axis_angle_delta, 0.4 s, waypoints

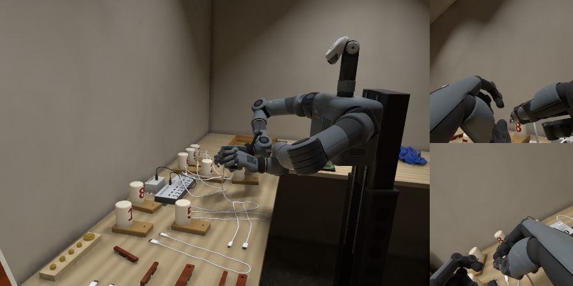R 530 -11 191, 55 78 -31, 83 -56 4, 0, tips 17 41 123, 24 51 125, 6 55 124, -14 43 56. L 521 24 189, 80 -37 -47, -59 -41 -69, 10, tips 17 -28 108, 26 -65 109, 6 -44 74, -13 -40 66. Base. Camera 635 1237 607, -6 -96 -26, -100 6 3

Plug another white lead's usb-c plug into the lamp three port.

right position: -0.2 0.0 0.0; rotation: -0.48 -0.81 -0.32 0.1; thumb: 0.1 1.9 -0.8; index: -0.1 -1.1 -0.5; middle: 0.0 -1.2 -0.7; ring: 0.0 0.0 0.0
left position: -0.1 0.0 0.1; rotation: -0.08 -0.67 0.74 0.1; thumb: 0.0 0.0 0.0; index: 0.0 0.0 0.0; ring: 0.0 0.0 0.0
base: -10.4 0.8 -9.5
